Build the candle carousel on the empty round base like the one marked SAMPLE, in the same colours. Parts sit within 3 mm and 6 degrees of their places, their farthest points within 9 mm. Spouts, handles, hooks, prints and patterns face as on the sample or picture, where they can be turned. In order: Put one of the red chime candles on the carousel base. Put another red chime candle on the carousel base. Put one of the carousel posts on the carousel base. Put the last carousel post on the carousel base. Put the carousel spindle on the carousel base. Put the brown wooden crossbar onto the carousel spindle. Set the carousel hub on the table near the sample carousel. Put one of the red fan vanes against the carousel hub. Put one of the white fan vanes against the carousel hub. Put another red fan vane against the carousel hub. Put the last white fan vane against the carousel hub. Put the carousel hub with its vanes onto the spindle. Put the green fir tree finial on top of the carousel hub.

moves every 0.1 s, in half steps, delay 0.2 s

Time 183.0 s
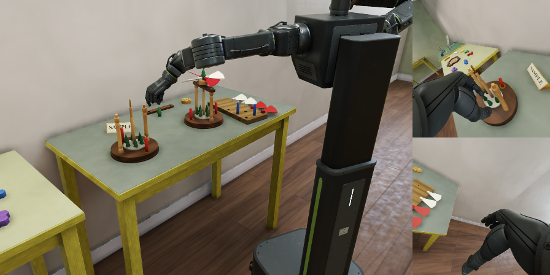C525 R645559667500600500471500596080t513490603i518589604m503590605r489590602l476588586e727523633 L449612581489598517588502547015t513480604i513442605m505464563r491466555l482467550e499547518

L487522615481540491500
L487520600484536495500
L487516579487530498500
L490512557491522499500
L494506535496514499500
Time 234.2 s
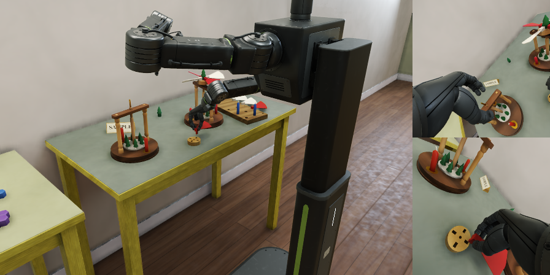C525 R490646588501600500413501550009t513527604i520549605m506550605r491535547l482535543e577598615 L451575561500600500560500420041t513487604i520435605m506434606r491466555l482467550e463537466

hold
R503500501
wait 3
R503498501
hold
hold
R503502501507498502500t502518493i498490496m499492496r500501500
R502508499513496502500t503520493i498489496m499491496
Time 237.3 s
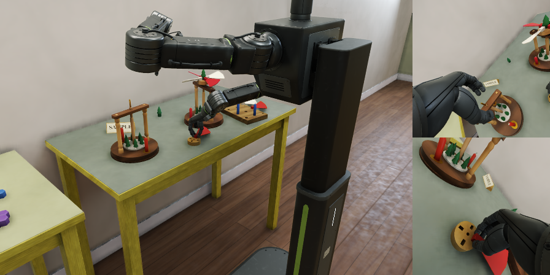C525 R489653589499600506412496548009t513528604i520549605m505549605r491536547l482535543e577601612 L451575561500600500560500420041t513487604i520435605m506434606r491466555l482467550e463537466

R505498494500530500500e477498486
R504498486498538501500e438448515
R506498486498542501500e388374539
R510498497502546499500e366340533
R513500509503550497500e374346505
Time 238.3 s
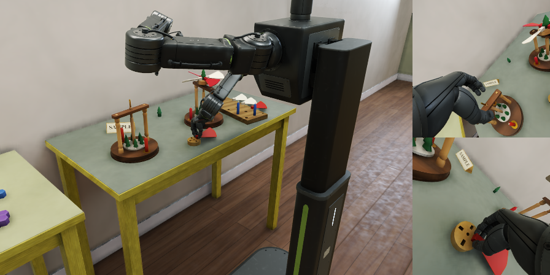C525 R491653587502600506449496586008t513528604i520549605m505549605r491536547l482535543e548570610 L451574561500600500560500420041t513487604i520435605m506434606r491466555l482467550e463537466

R503496497499534498500t502516494i498492497m500493496e467472460
R503498497499526498500t501506499i499497499m500497499
R503498497500518500500t500499500i500501500m500501500e484490476
R506498498500510500500t500499500i500501500
R504498499t500499500i500502500m500502500
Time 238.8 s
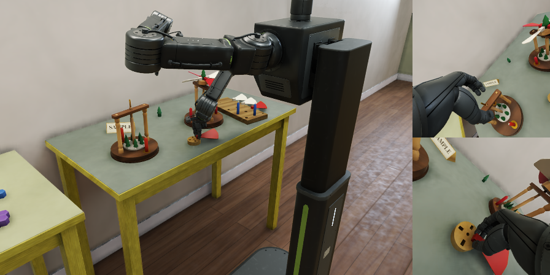C525 R492653586504600505470496595011t513526605i520550605m505550606r491536547l482535543e542565603 L451575561500600500560500420041t513487604i520435605m506434606r491466555l482467550e463537466

Rt500498500i500502500m500502500
Rt500495500i500506500m500506500r500499501l500500501
Rt500494500i500507500m500507500r500500503
Rt500496500r500499503l501498504
Rt500499500r500499506l500499503
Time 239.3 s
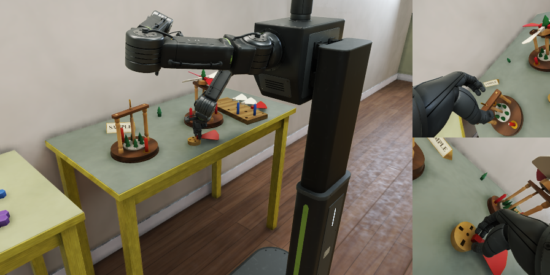C525 R492653586504600505472496596022t512521605i520556605m505556606r491535548l481535543e541564602 L451575561500600500560500420041t513487604i520435605m506434606r491466555l482467550e463537466

Rl501499505
Rr500499504
Rr500500502l501499502
R503490501r500500501l500500501
R503476501l500500501e494478502
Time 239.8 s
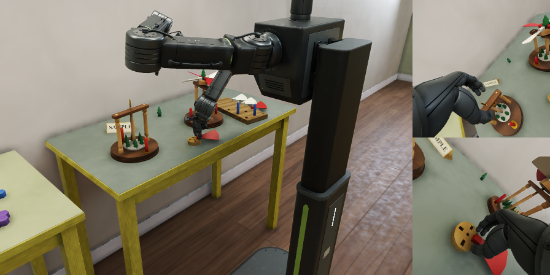C525 R492653586504600505472496596026t512520605i520558605m506559606r492534555l482533549e541564602 L451575561500600500560500420041t513487604i520435605m506434606r491466555l482467550e463537466

R507460502500498500500t500498500i500502500m500502500e494462508
R513446507500496500500e497446518
R530436524500488500500e514436546
R554428546499478503500e540430582
R578428568497472503500e567432607
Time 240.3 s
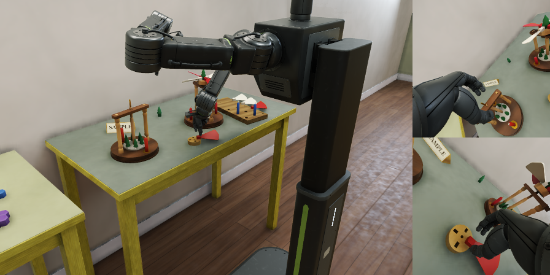C525 R493645587504600505469496595029t512518605i520560605m506561606r492534555l482533550e541556605 L451575561500600500560500420041t513487604i520435605m506434606r491466555l482467550e463537466

R594434582495468504500e587430618
R602446594495472504500e601428611
R605462602495478504500e611436602
R600476607495486504500e615448588
R594486615e623464579
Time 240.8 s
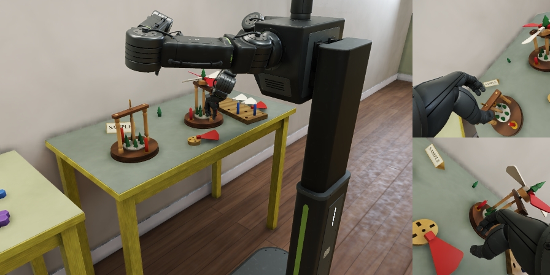C525 R510633604500600503452497588029t512518605i520560605m506561606r492534555l482533550e558542627 L451575561500600500559500420041t513487604i520435605m506434606r491466555l482467550e463537466

R586492622496496501500e643490577
R579494628496498501500e665514573
R574496632e676532561
R569496636497498503500e679540543
R565496637e667542526
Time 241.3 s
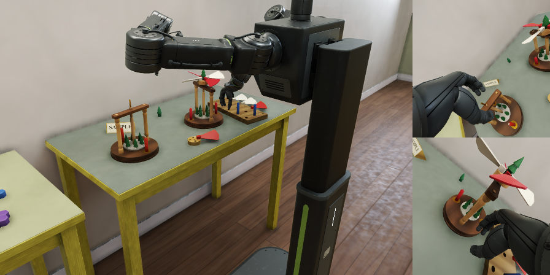C525 R527631628498600500448499586030t512518605i520560605m506561606r492534555l482533550e587540643 L451575561500600500560500420041t513487604i520435605m506434606r491466555l482467550e463537466

R562494640499496503500e654542509 Le499498503
R562494640e633536497
R560496641501494502500e604524491
R559500643501494502500e580520488
R556504642501494502500e558510491
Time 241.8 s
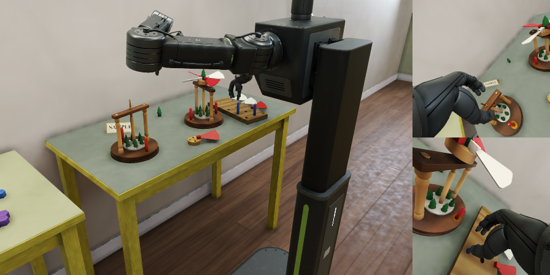C525 R539631656497600498446500584030t512518605i520560605m506561606r492534555l482533550e617547645 L451574561500600500560500420041t513487604i520435605m506434606r491466555l482467550e463537466

R555512636499494503500
R550522629499494503500
R540532609501494502500
R531546580e480528502
R520552550e479534500
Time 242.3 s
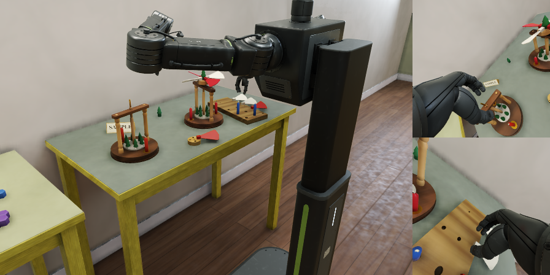C525 R549634683496600496442501582030t512518605i520560605m506561606r492534555l482533550e624549644 L452574561500600500560500420041t513487604i520435605m506434606r491466555l482467550e463537466

R511548524
R504536507
R502520499500500500500
hold
hold
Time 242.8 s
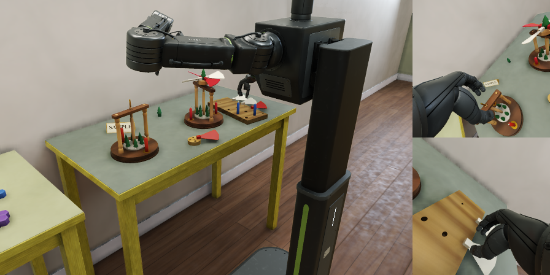C525 R551643690496600497441500581030t512518605i520560605m506561606r492534555l482533550e621554644 L451574561500600500560500420041t513487604i520435605m506434606r491466555l482467550e463537466

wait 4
R499498496
hold
R499498496
hold
hold
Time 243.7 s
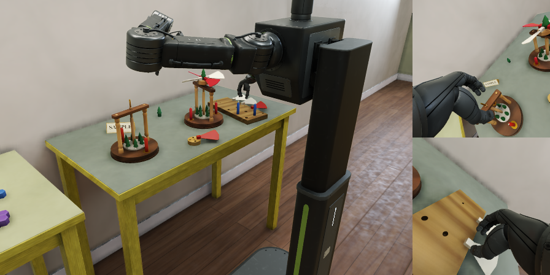C525 R551643689496600497441500581030t512518605i520560605m506561606r492534555l482533550e621555644 L451574561500600500560500420041t513487604i520435605m506434606r491466555l482467550e463537466

hold
R501512497
R501524497501498502500t500504500i500497500m500496500
R501536497t501505499i500498500m500497499
R501540497t501510498i499496499m500495498r500500498l500500498
R501534497t500504500i500496500m500495500r500499500l501500500
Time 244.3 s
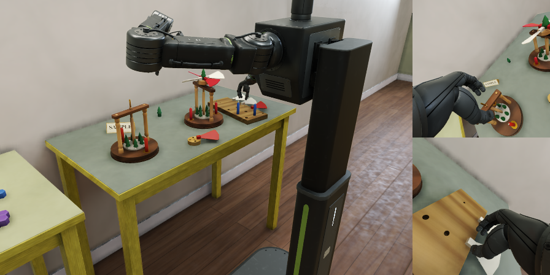C525 R551646689496600497441500581024t512521605i520558605m506558606r492534555l482533550e620557644 L451574561500600500560500420041t513487604i520435605m506434606r491466555l482467550e463537466

R501526497i500496500l500500501
Rt500501501i500496501m500496501r500500501l500500501
R502506499t500503500i500495500m500495500
Rt500504500i500495500m500494500
Rt499500500i500494500m500498500
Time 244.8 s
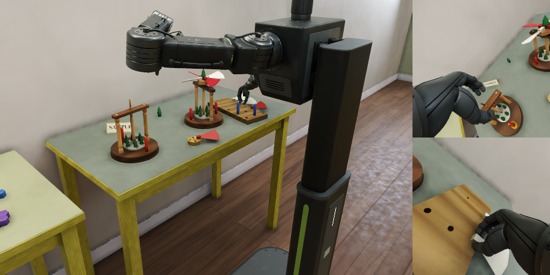C525 R551651689496600497441500580013t513526605i520552606m506552606r492534555l482533550e618560644 L451574561500600500560500420041t513487604i520435605m506434606r491466555l482467550e463537466

Rt500502500i500499500m500498499
Rt500508498i499497499m499496498r500500499l500500499
Rt501513496i499496498m499494497r500500497l501500498
Rt501515495i499494498m499493497
R504500499i499494497r500500498l501500498
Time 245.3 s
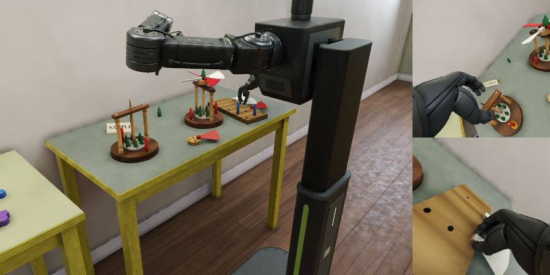C525 R551651689496600497441500581010t513527605i520550606m505550606r492534554l482533549e618560644 L451575561500600500560500420041t513487604i520435605m506434606r491466555l482467550e463537466

Rt501514495i499492497m500492496r500500498l501500498
Rm500492497r500500498
R504498499i499493498r500500498l500500498
hold
Rr500500498l500500498
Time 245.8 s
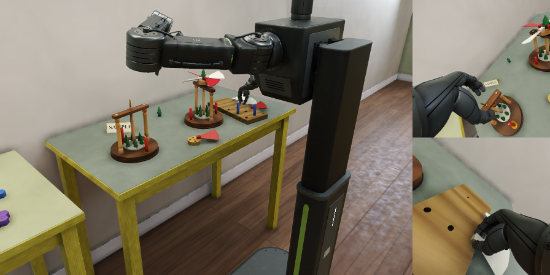C525 R551652689496600497441500581009t513528604i520550605m506550606r492534551l482533546e618560644 L451575561500600500560500420041t513487604i520435605m506434606r491466555l482467550e463537466

hold
hold
Rr500501499l500501499
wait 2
R502490499
R502476499r500501499l500501499
R503458497
R502442493
R497432478500494500500e522458504
